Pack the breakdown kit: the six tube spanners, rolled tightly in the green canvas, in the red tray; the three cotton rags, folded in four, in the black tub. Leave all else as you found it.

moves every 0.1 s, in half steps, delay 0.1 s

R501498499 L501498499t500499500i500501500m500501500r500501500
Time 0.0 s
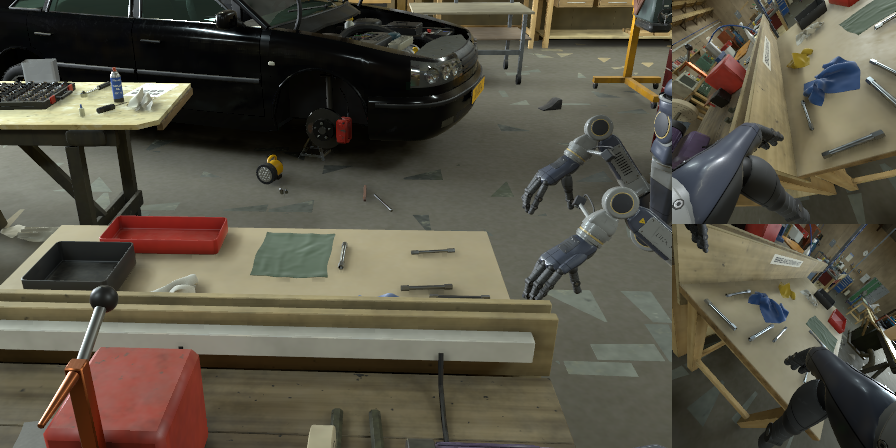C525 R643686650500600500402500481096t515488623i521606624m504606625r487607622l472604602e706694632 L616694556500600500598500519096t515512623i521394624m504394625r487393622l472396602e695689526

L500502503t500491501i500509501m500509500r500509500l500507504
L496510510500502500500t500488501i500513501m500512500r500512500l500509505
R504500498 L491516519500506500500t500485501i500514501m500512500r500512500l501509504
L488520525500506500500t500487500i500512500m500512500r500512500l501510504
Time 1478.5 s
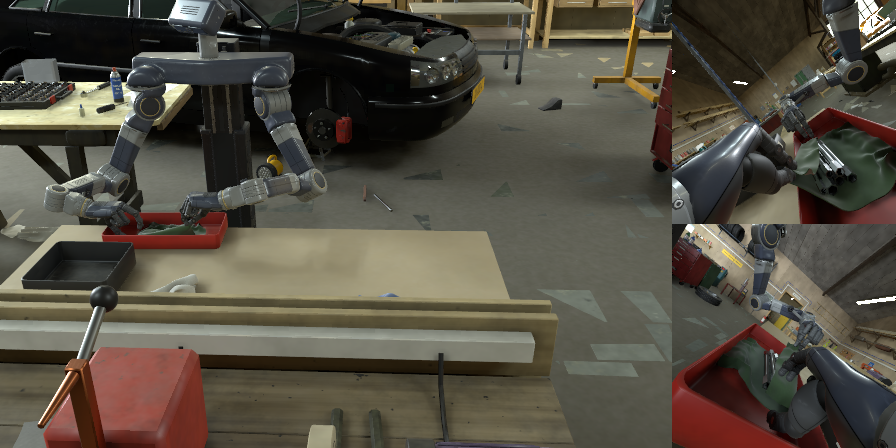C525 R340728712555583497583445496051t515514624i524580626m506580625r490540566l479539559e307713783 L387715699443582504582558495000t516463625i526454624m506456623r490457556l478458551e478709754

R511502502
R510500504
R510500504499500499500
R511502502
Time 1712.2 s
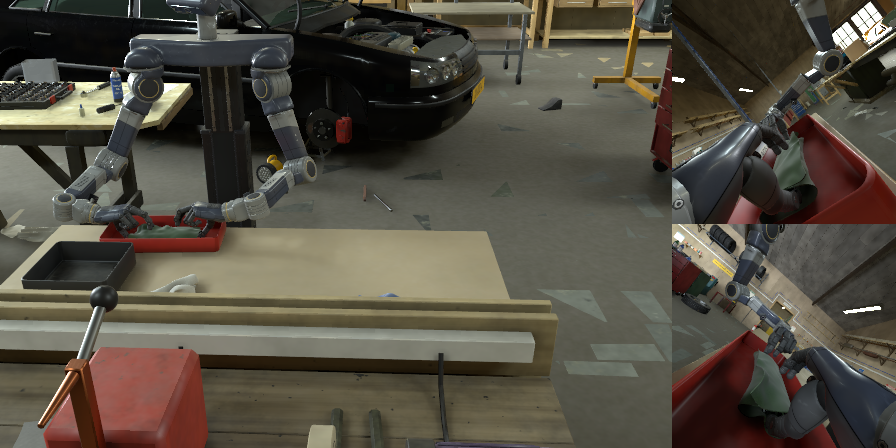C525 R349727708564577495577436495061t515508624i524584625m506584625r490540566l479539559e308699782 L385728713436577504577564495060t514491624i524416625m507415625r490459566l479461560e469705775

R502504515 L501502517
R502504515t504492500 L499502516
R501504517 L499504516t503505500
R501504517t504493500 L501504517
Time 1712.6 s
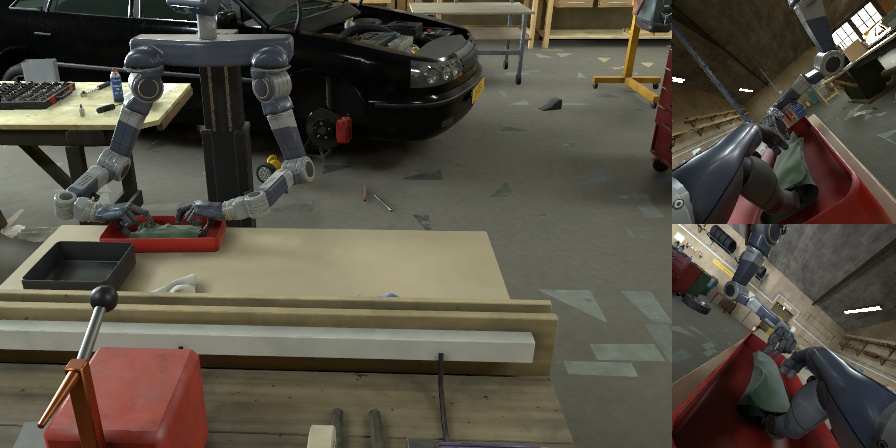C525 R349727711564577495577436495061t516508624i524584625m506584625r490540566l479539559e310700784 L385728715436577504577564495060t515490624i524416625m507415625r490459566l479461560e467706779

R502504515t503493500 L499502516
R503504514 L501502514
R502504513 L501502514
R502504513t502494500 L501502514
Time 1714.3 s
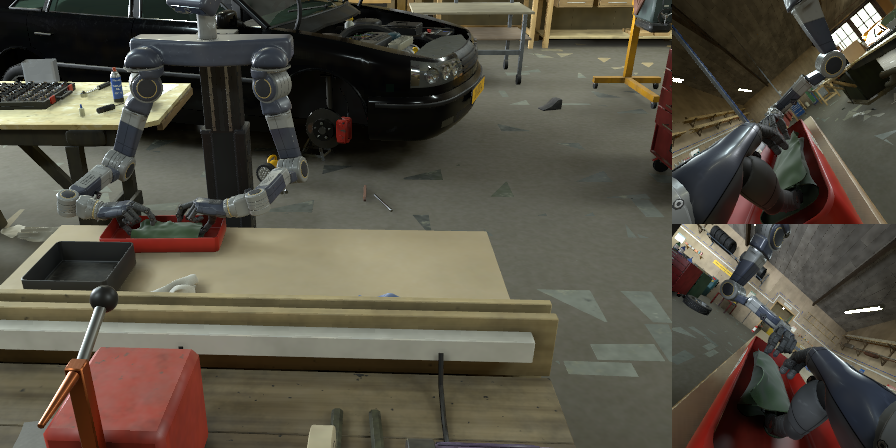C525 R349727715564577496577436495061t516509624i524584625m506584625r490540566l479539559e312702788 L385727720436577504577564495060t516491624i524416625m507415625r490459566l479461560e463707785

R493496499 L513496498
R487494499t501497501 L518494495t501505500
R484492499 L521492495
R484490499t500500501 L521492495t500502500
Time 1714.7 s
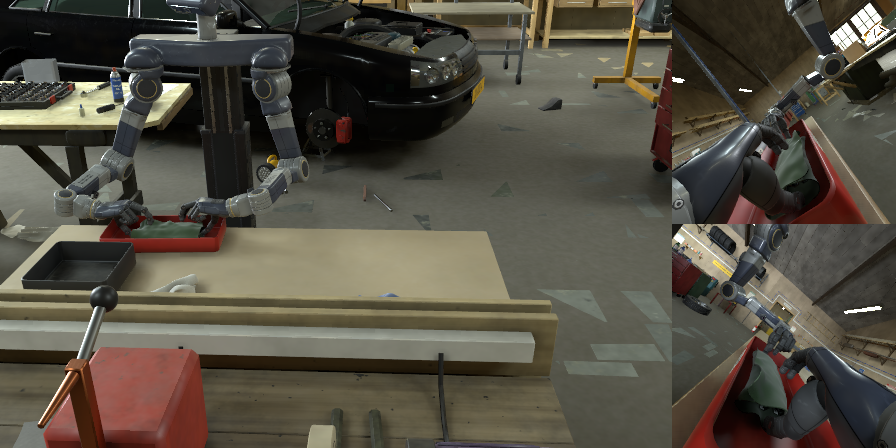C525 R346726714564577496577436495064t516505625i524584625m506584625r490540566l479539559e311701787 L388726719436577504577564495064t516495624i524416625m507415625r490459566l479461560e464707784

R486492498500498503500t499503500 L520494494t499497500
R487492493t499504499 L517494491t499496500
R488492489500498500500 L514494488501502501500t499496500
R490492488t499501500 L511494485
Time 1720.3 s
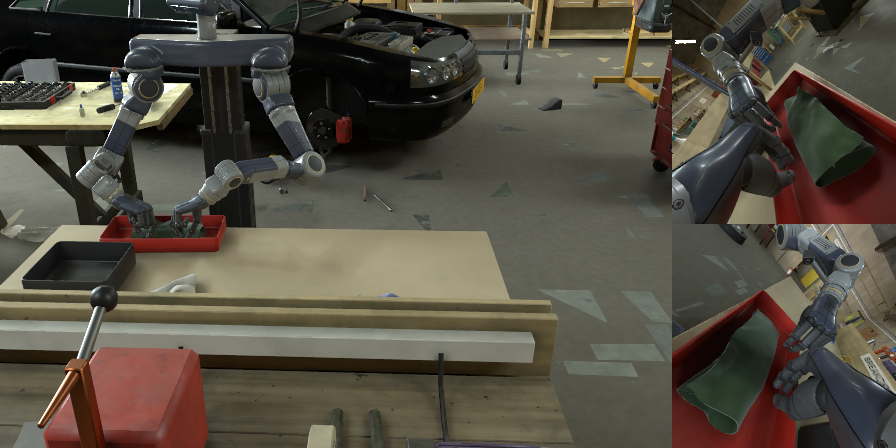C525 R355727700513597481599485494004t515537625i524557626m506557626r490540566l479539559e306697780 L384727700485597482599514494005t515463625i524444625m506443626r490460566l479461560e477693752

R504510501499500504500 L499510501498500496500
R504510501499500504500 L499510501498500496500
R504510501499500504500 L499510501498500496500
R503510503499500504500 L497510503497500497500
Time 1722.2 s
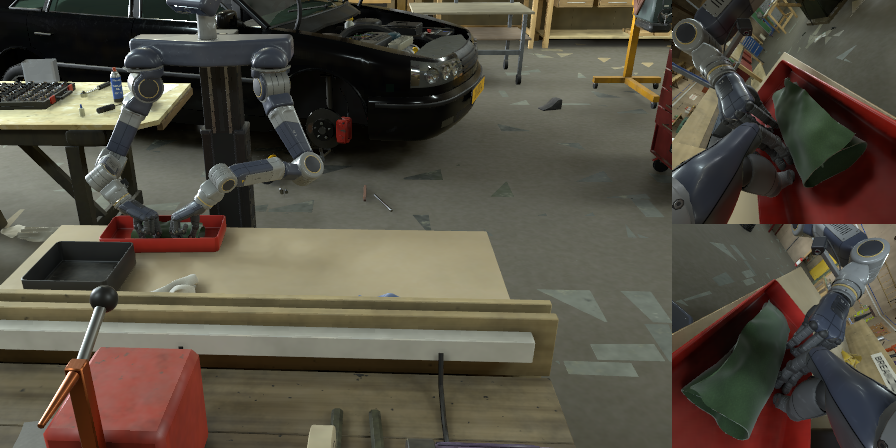C525 R356733701506598479600493494004t515537625i524556626m506557626r490540566l479539559e308699783 L383733701492598480600507494005t515463625i524443625m506443626r490460566l479461560e476694752

R500498511 L500500511
R502498513 L500500511
R502498513i499501499 L500498511
R500500511 L500498511
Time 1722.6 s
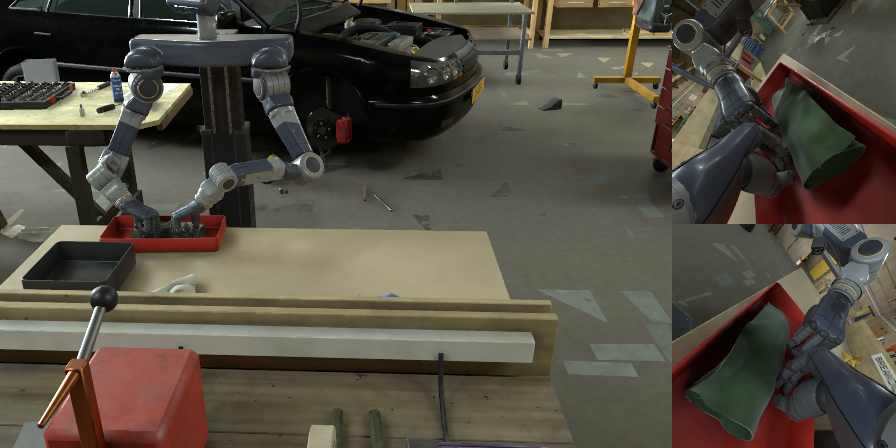C525 R356733703506598479600493494004t515537625i524556626m506557626r490540566l479539559e309700785 L383733703492598480600507494005t515463625i524444625m506443626r490460566l479461560e476695753

R500500511 L502500510
R500498511 L502500510
R502498510 L500498511
R502498510 L500498511
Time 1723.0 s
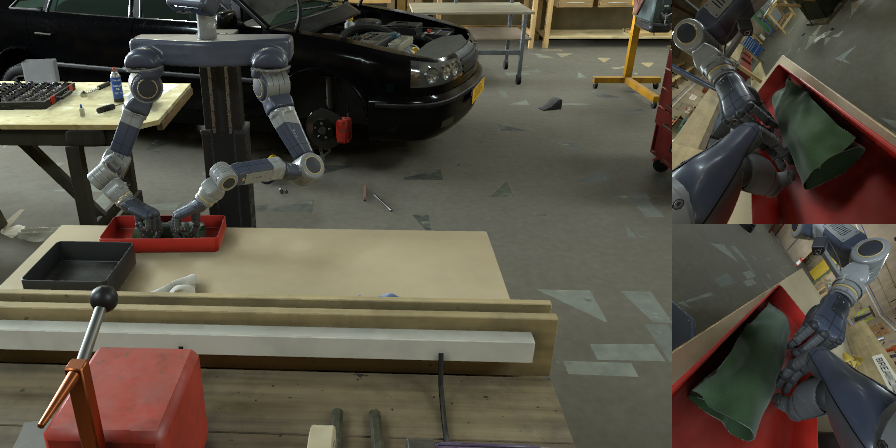C525 R356733705506598479600493494005t515537625i523557625m506557626r490540566l479539559e310700787 L384733705492598480600507494005t515463625i524444625m506443626r490460566l479461560e476695754

R500500511i501500501 L500500511
R500500511 L500500511i500499501
R500498511 L502500510
R500498511 L502498510
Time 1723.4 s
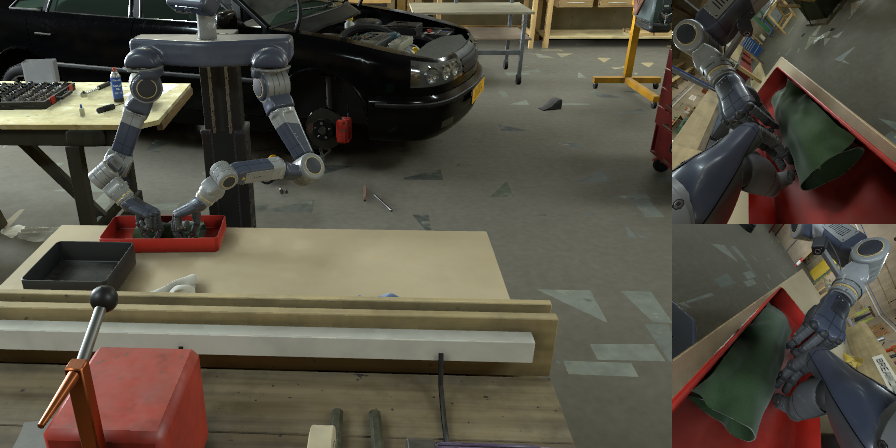C525 R356733707506598479600493494005t515537625i524557626m506557626r490540566l479539559e311701789 L383733707492598480600507494005t515463625i524443626m506443626r490460566l479461560e476696756

L500498508i501500500
R500500506 L500500506
Li501500499
hold
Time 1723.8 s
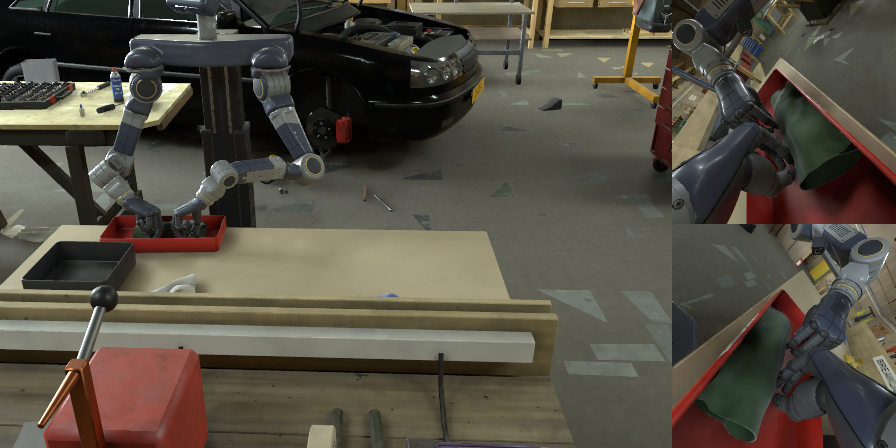C525 R356733708506598479600493494005t515537625i524557626m506557626r490540566l479539559e312702789 L384733708492598480600507494005t515463625i524443626m506443626r490460566l479461560e476696757

hold
Li499499500
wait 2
R502498504 L502498504
Ri500500499 Li500501501
R500498506 L500498506
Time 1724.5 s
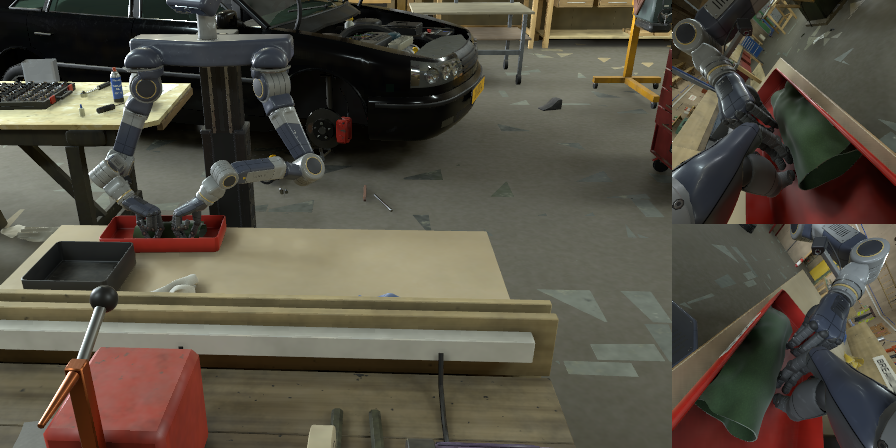C525 R356733708506598479600493494005t515537625i524557626m506557626r490540566l479539559e312702790 L384733708492598480600507494005t515463625i523443625m506443626r490460566l479461560e476696757

R500498508 L500496508i500501500
R500498508
R502496507 L502498507
R502496507 L500498508
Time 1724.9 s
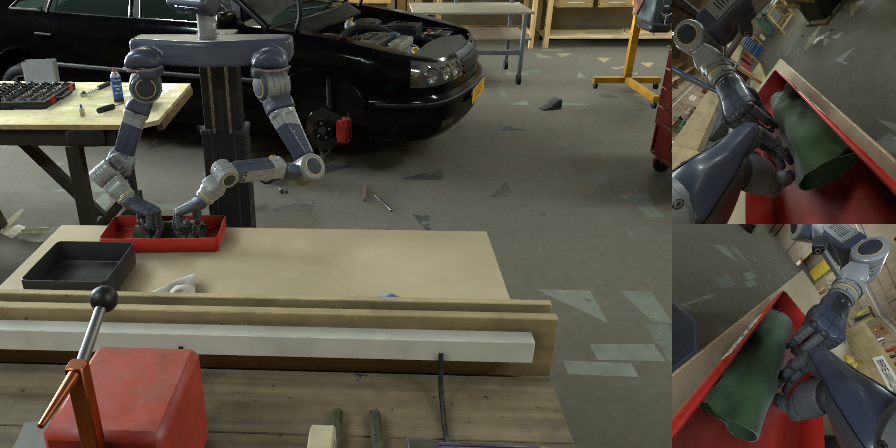C525 R356732709506598479600493494005t515537625i524557625m506557626r490540566l479539559e313702791 L384732709492598480600507494005t515463625i523444626m506443626r490460566l479461560e476697758

R500498508 L500498508i501500500
R500498508i500500501 L500498508
R502498507 L502498507
R502498507i500499501 L502498507
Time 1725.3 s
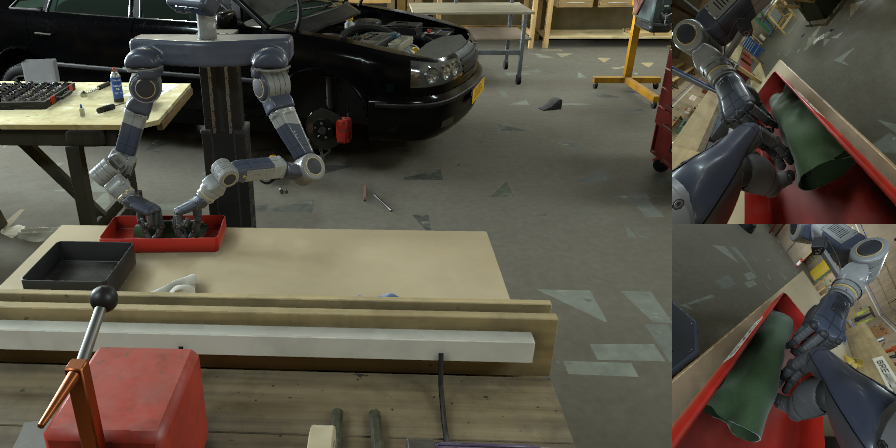C525 R356732711506598479600493494005t515537625i524557625m506557626r490540566l479539559e314702792 L384732711492598480600507494004t515463625i524444625m506443626r490460566l479461560e476697759

R500498508 L500498506i500499500
L500498506
L500498506
hold
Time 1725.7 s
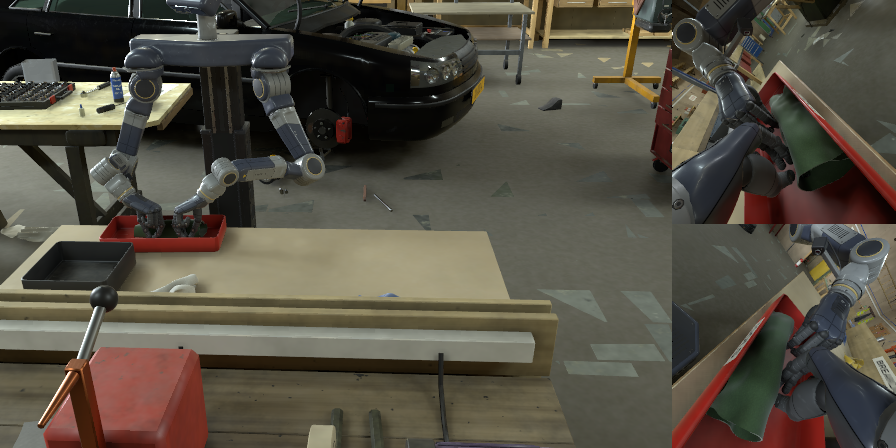C525 R356732711506598479600493494004t515537625i524556626m506557626r490540566l479539559e314703792 L384732711492598480600507494005t515463625i524443625m506443626r490460566l479461560e476697759

hold
Ri500501499
hold
hold
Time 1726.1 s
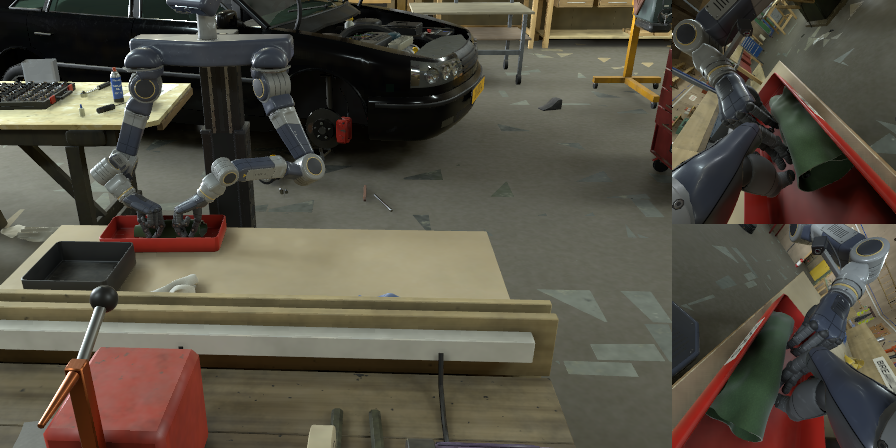C525 R356732711506598479600493494004t515537625i524556625m506557626r490540566l479539559e314703792 L384732711492598480600507494005t515463625i524443625m506443626r490460566l479461560e476697759

hold
R500498503
R502498504 L502498504
R500498506i501500500
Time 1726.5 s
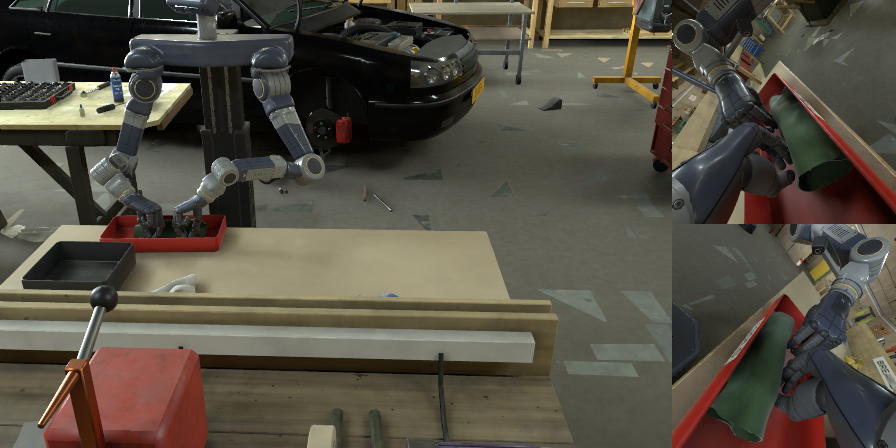C525 R356732712506598479600493494005t515537625i524557625m506557626r490540566l479539559e314703793 L384732711492598480600507494005t515463625i524443625m506443626r490460566l479461560e476697759

R500498506 L500498506
R500498506 L500498506
R500498506 L500498506
R500498506i500500501e496498502 Li499500500
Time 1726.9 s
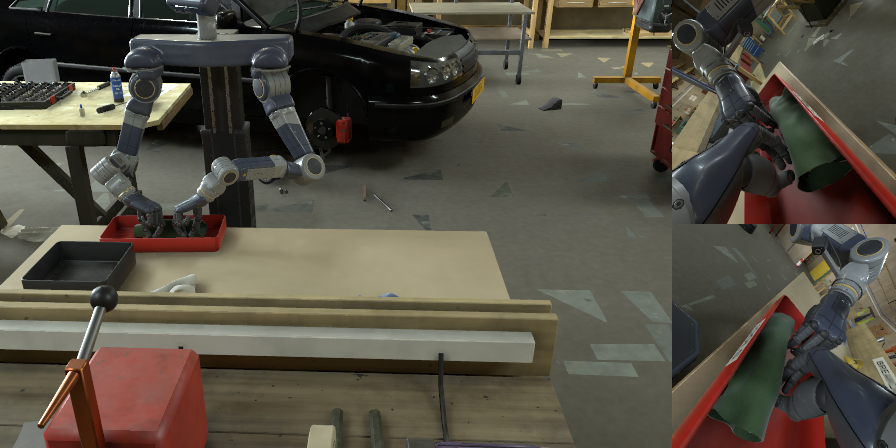C525 R356731712506598479600493494005t515537625i524557625m506557626r490540566l479539559e315703793 L384731712492598480600507494005t515463625i524443625m506443626r490460566l479461560e477697759

Re496498502 L502500504
R502498504 L502500504
R502500504 L502498504
Ri500501500 Li501500500
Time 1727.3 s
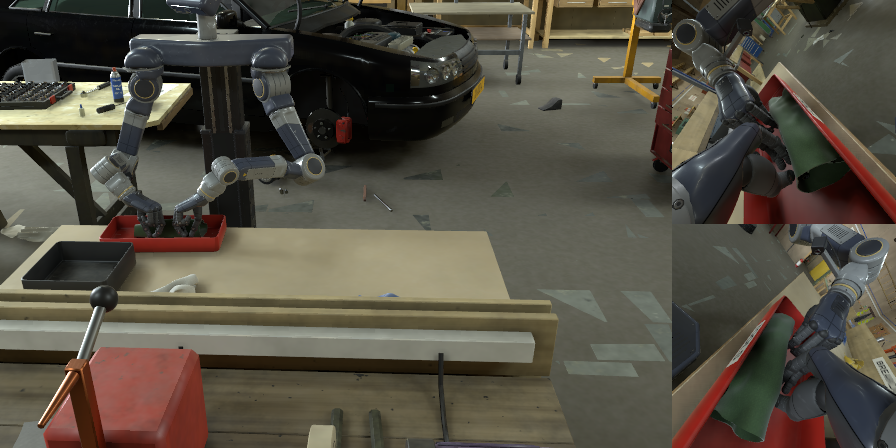C525 R356731713506598479600493494004t515537625i524556626m506557626r490540566l479539559e314703794 L384731713492598480600507494005t515463625i523443625m506443626r490460566l479461560e477698760

hold
hold
Ri500501500
hold
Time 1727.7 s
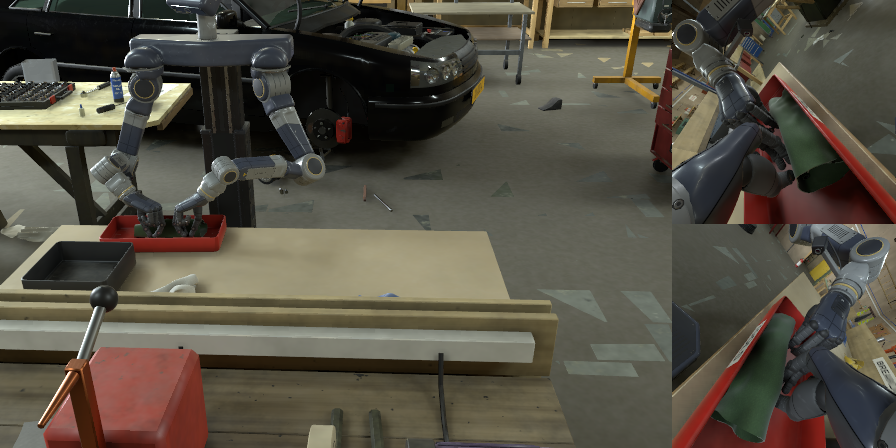C525 R356731713506598479600493494005t515537625i524557625m506557626r490540566l479539559e314703794 L384731713492598480600507494005t515463625i524443625m506443626r490460566l479461560e477698760

hold
hold
hold
hold
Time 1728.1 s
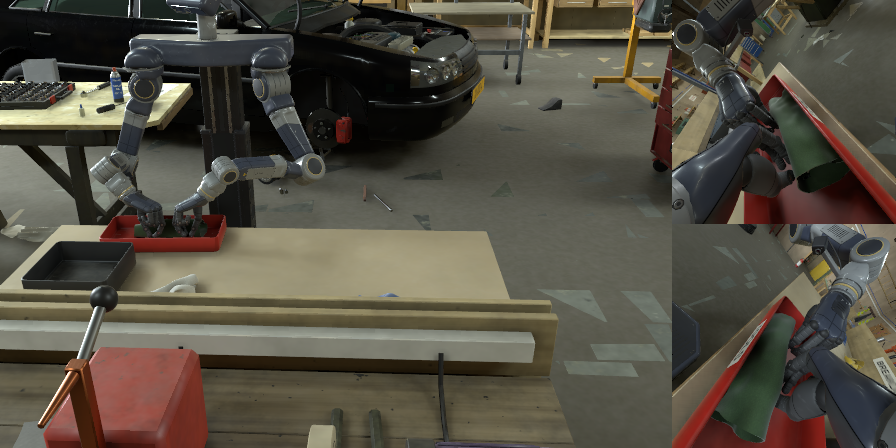C525 R356731713506598479600493494005t515537625i524557625m506557626r490540566l479539559e314703794 L384731713492598480600507494005t515463625i524443625m506443626r490460566l479461560e477698760

Li500501500
R500498500 L501500499
R498496493 L501498493
R495496487 L504494487
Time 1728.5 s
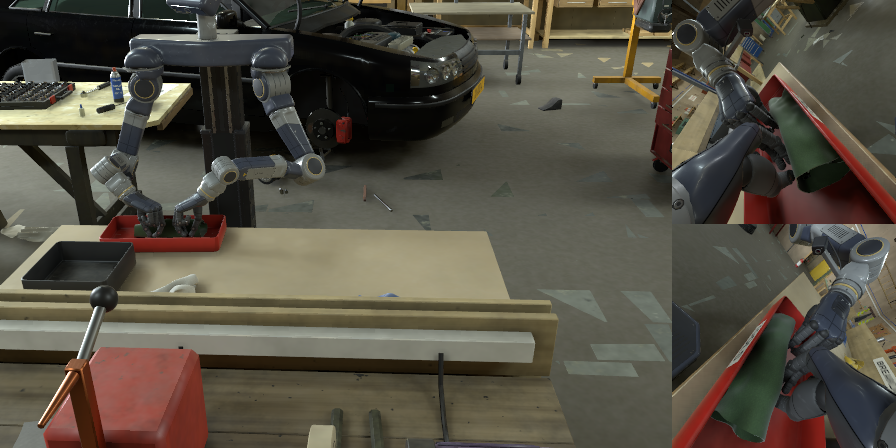C525 R356731713506598479600493495005t515537625i524557625m506557626r490540566l479539559e314702793 L384731712492598480600507494005t515463625i524444625m506443626r490460566l479461560e477697759

R492494485501500496500 L506492484502500504500
R488490486502500491500i500499500 L509490484503500508500i500499500
R481488491504500487500 L514488488506500514500
R479486494506500484500 L518488492509502517500e514498508
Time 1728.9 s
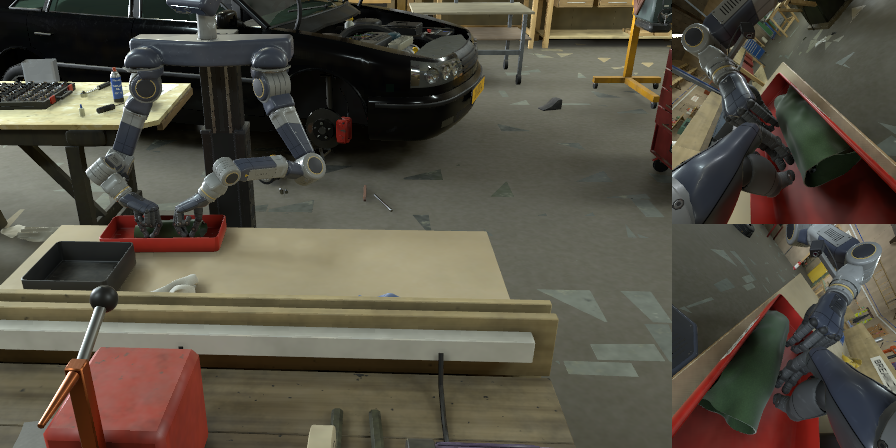C525 R354730709510598481599489494005t515537625i524557625m506557626r490540566l479539559e310701789 L385729709488598482599511494005t515463625i524443625m506443626r490460566l479461560e478697759

R477486495508498483500 L518488492509502517500
R477488495506498481500 L518488492509502517500
R477488495506498481500 L518488492509502517500
R477486495508498483500 L518488495509502517500
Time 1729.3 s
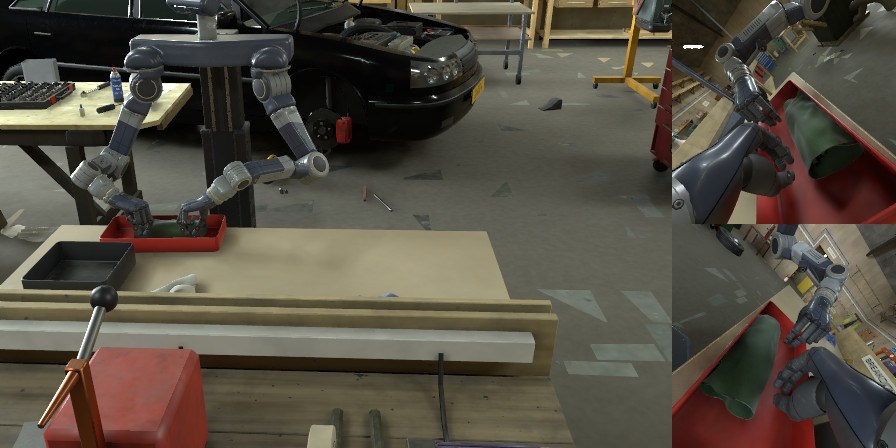C525 R349727708523596486597476495004t515537625i524556625m506557626r490540566l479539559e307699787 L388727707475596489597524494005t515463625i524443625m506443626r490460566l479461560e480697761

R477488495508498483500 L518488495509502517500
R479490497506498481500 L518490495508502518500
R479490497504496481500 L518492495508504518500
R479490497504494481500 L518492495506506520500
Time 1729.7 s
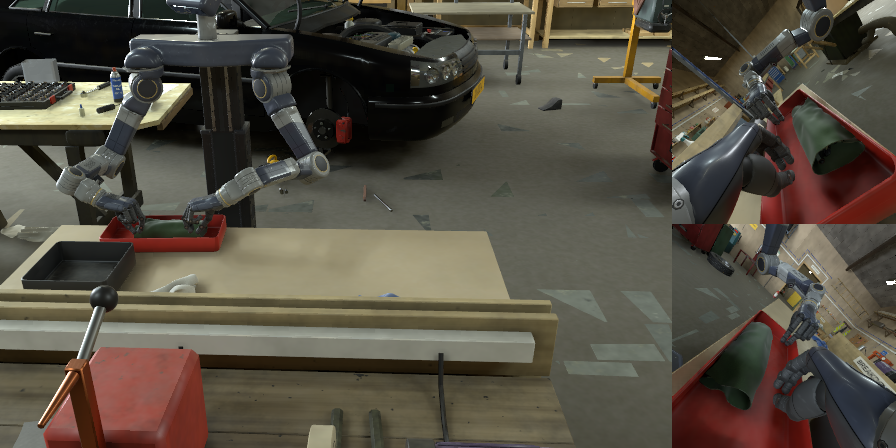C525 R345724707537593492593463495004t515537625i524556625m506557626r490540566l479539559e304697783 L392724706462593495593537494005t515463625i524443625m506443626r490460566l479461560e480698764

R480492498504494481500 L518492495505508518500
R477494498504494481500 L517492496505508518500
R479492499504494481500 L517492496505506518500
R480492498502494483500 L517494496505506518500
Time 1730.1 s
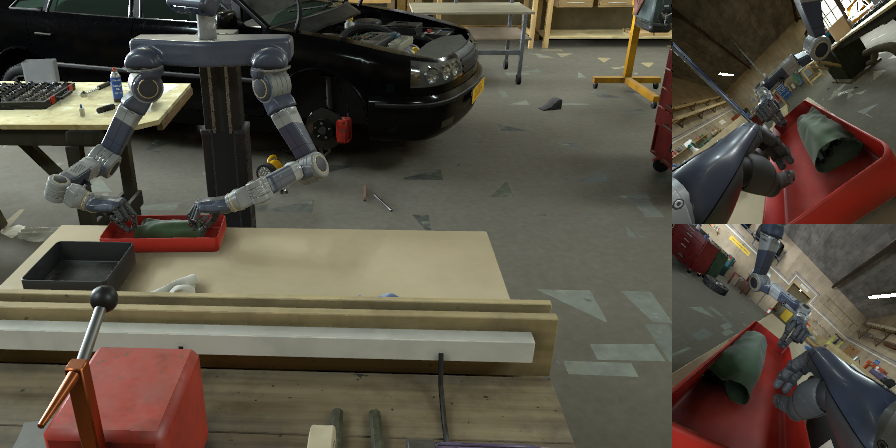C525 R340722706550586496586450498004t515537625i524556625m506557626r490540566l479539559e302694779 L395722704449586502586550491005t515463625i524443625m506443626r490460566l479461560e479698765

R483494498502494483500 L518494498506506517500
R484494499502494486500 L515494498505504513500
R490496499501496490500 L510496498502504510500
R494496500500498494500 L504498501502502507500
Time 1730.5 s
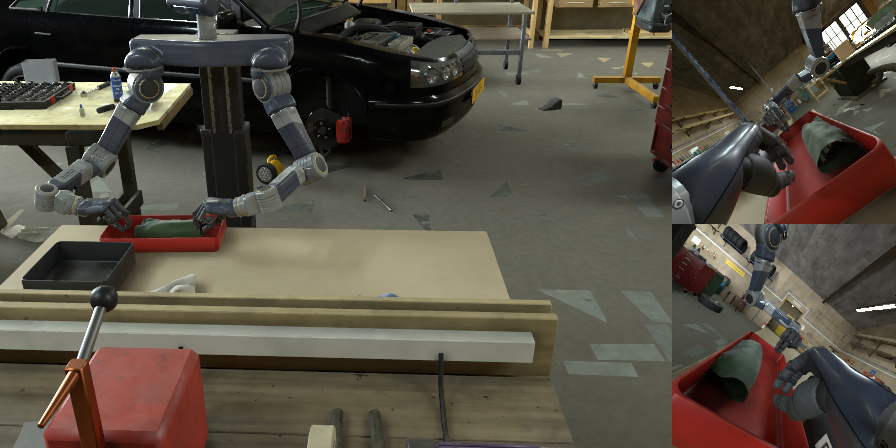C525 R337721706560580500580440501004t515537625i524556625m506557626r490540566l479539559e300692775 L398721704440580506579560490005t515463625i524443625m506443626r490460566l479461560e479698764

Re493492496
hold
L501498501
hold
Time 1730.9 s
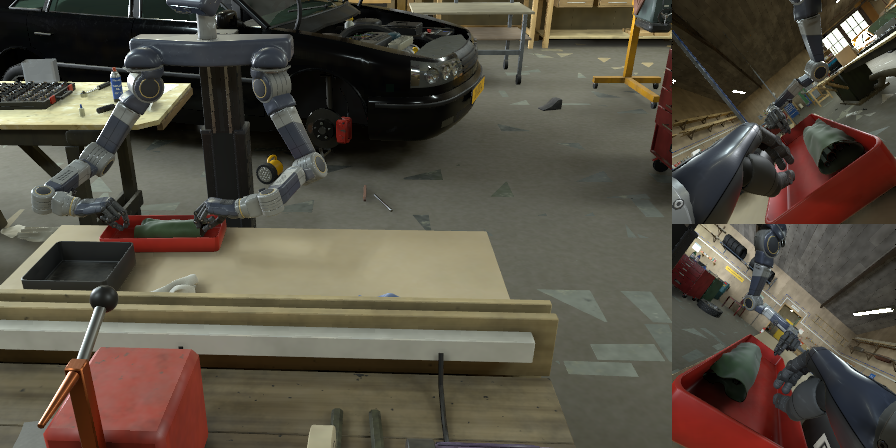C525 R336721705561579500579439501004t515537625i524556625m506557626r490540566l479539559e299692775 L398721704439579507578562490005t515463625i524443625m506443626r490460566l479461560e478698764

hold
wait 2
R503498506t500492500i500508500m500508500 L499498507t500508500i500492500m500492500
R506498511501502499500t500484500i500516500m500516500 L496498513t500516500i500484500m500484500
R508498515t500477500i500523500m500521500 L496498519500498500500t500523500i500479500m500478500e501504514
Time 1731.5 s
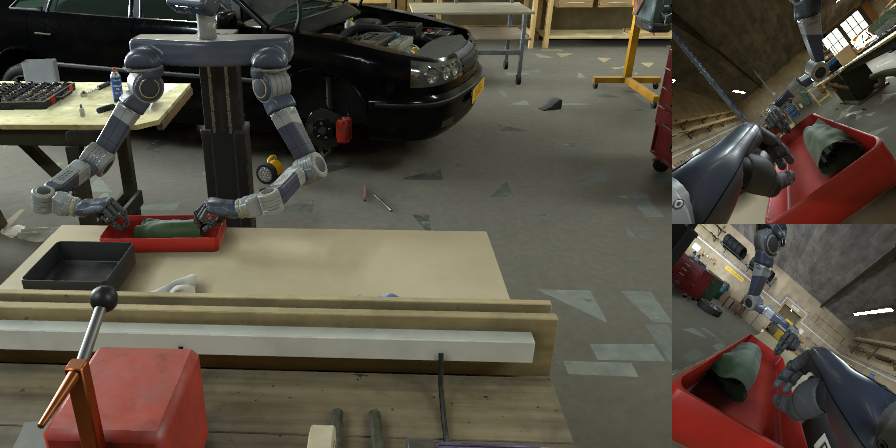C525 R336721706562579500579438501013t515533625i524561625m506561626r490540566l479539559e300692776 L398721704439579507578562490013t515467625i524439625m506439626r490460566l479461560e478699765

R509496517501504499500t500479500i500520500m500520500 L497498521t500520500i500480500m500480500e501506520
R509496517 L495498520500496503500i500488500e497508521
R509496517499502499500 L495498520e492510523
R509496517500504497500i500502500 L495498520501498501500
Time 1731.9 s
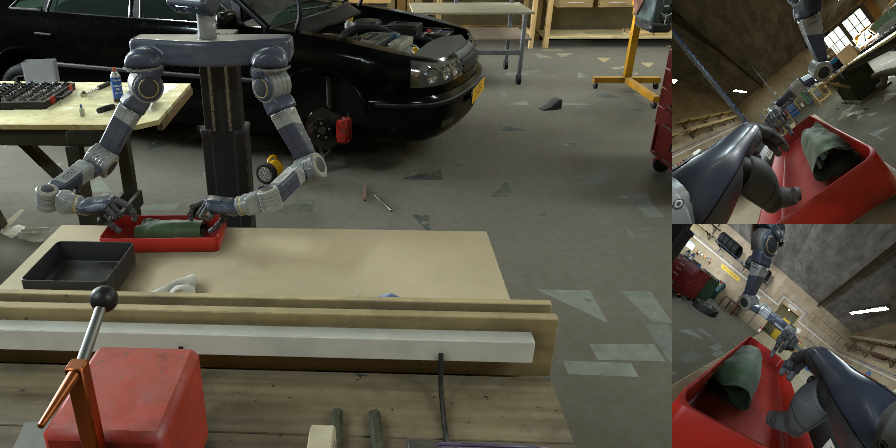C525 R338720709562578499578438498058t515510625i524583625m506584626r490540566l479539559e302695780 L397720708437578506577563492058t515489625i524417625m506416626r490460566l479461560e477701770

R511496518 L494496521501498501500
R509496517501502499500 L494496521499498501500
R509496517500504497500 L495498520499496501500
R509498517 L495498520
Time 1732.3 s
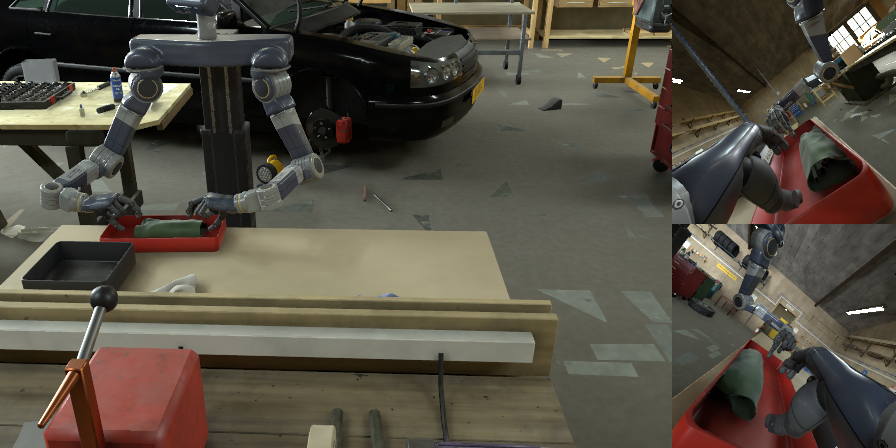C525 R340719712564577498577436496060t515509625i524584626m506584626r490540566l479539559e305697785 L395720712437577505577563493059t515491625i524416625m506415626r490460566l479461560e474703776

R508500518500502500500 L495500520501498501500
R508506515 L494506519
R508510512500500503500 L495510517
R508512512 L495512514499500499500
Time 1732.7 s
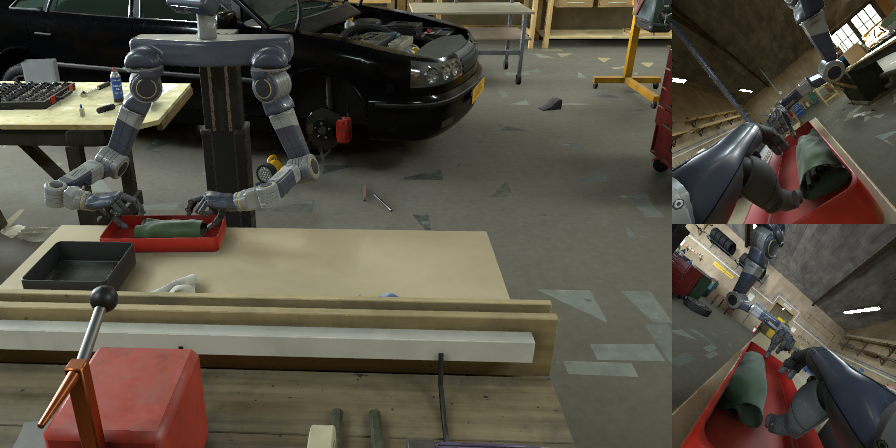C525 R342720715564577497577436495060t515509625i524584626m506584626r490540566l479539559e308699788 L394721716436577504577564495059t515491625i524416625m506415626r490460566l479461560e471705781

R506512511500500503500 L495514514
R506512511 L495512514500500497500
R506512511500500503500 L493512513
R510512509 L491510510e497502506
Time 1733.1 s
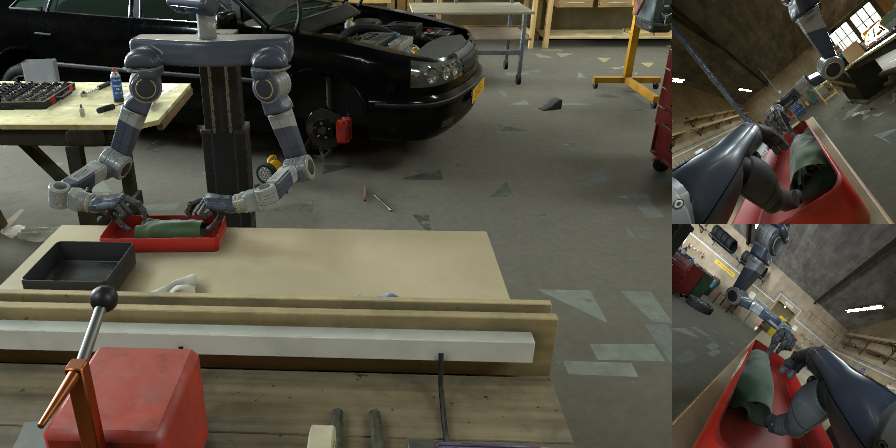C525 R343723718562578497578438495060t515509625i524584626m506584626r490540566l479539559e310701790 L392724719437578504578563495059t515491625i524416625m506415626r490460566l479461560e468706784

R513508507500500497500 L489510509
R516506504 L486508506500500503500
R516506501500500497500 L485506505
R517504502500500497500 L485504505
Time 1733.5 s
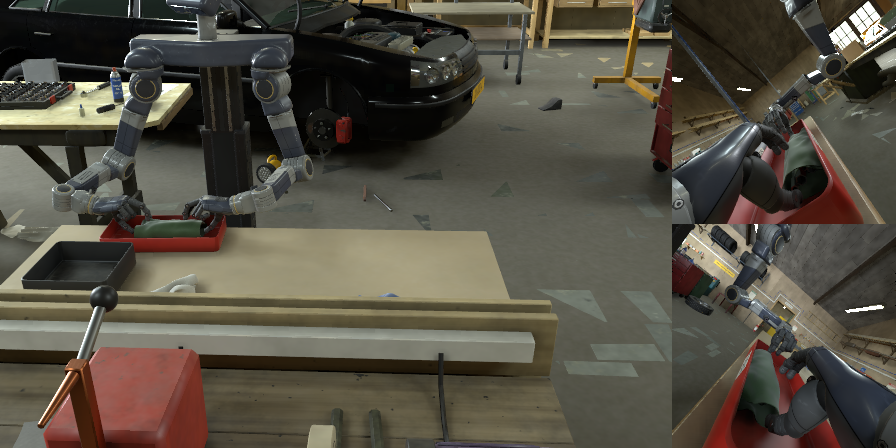C525 R346725718563577497577437495060t515509625i524584626m506584626r490540566l479539559e312702790 L389726720436577504577564495059t515491625i524416625m506415626r490460566l479461560e466707785

R517502502 L486502503
R517504502 L490502502
R516504501e501500501 L493504502
R510504501e497498500
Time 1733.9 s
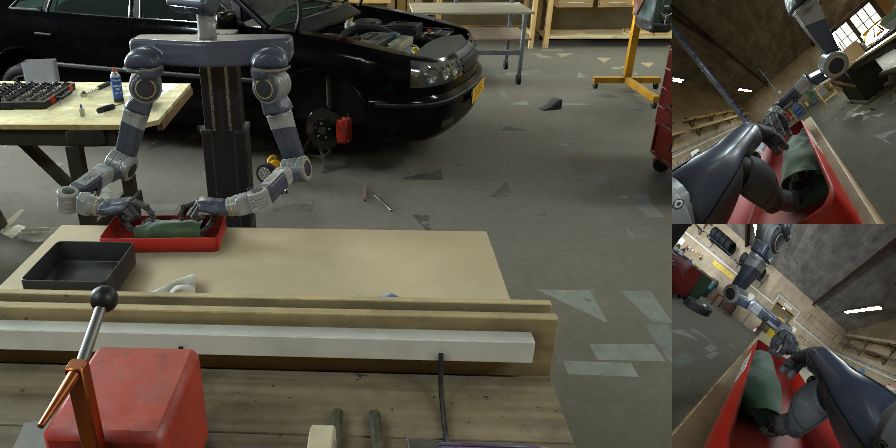C525 R349727718564577497577436495060t515509625i524584626m506584626r490540566l479539559e314703791 L386727720436577504577564495059t515491625i524416625m506415626r490460566l479461560e466707784

R504504501 L500502503
R501504501 L500502503
hold
hold
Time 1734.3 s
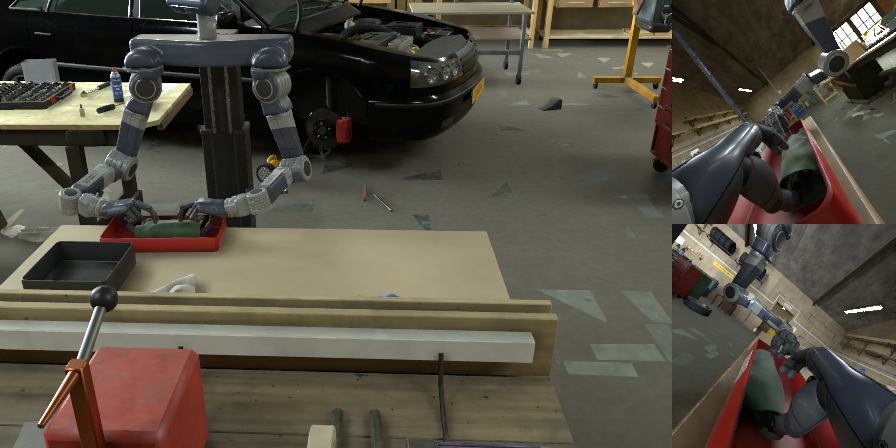C525 R350727718564577497577436495060t515509625i524584626m506584626r490540566l479539559e314702791 L386727720436577504577564495059t515490625i524416625m506415626r490460566l479461560e465707784

hold
R501500501
R501502501 L501502501t501501499
R501504501
R501504501 L500504503
R503504503 L500504503
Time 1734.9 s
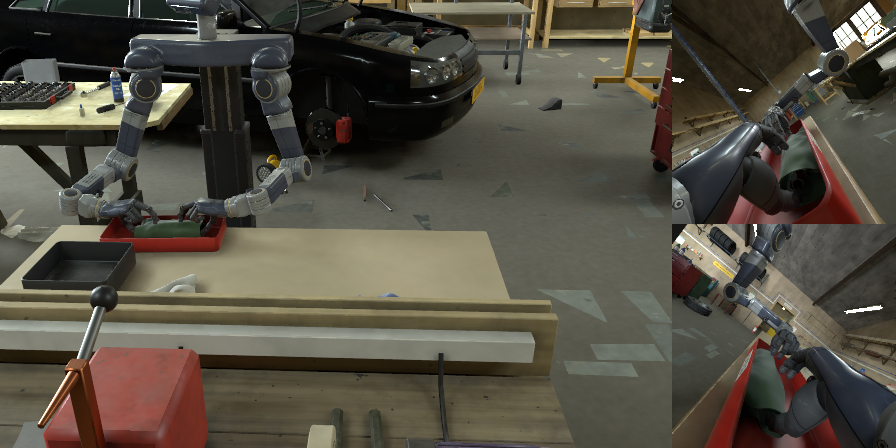C525 R350728718564577497577436495058t515511625i524584626m506584626r490540566l479539559e314702791 L386728720436577504577564495058t515489624i524416625m506415626r490460566l479461560e465707784

Rt499497500
Rt500496500
R501502501t500495499 Lt500504501
hold
Rt500494500
Rt500494500 L500504503t501505500
Rt500494500
Rt500493500 Lt501506500
L499504501
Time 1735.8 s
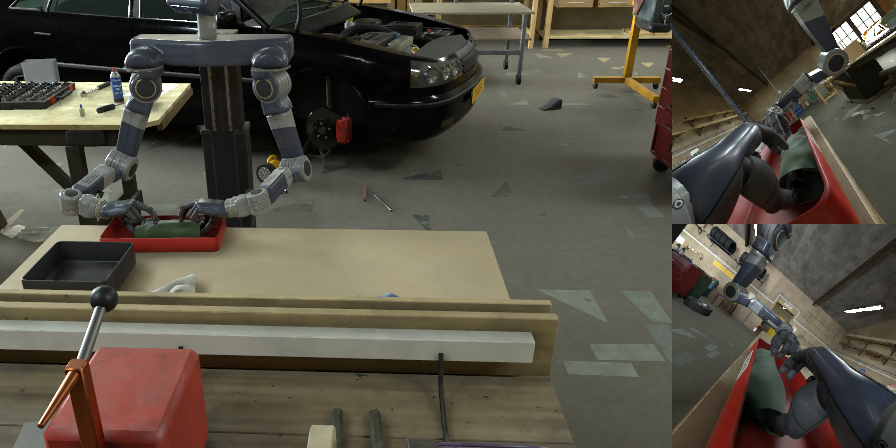C525 R350728718564577497577436495058t515511624i524584626m506584626r490540566l479539559e314702791 L386728720436577504577564495057t515488624i524416625m506415626r490460566l479461560e465707785

R500504500 L499502499t500507500
R500504497t500492501 L500502497
R501502496 L500502497t500507500
R501502496t498491500 L500502494t499507500
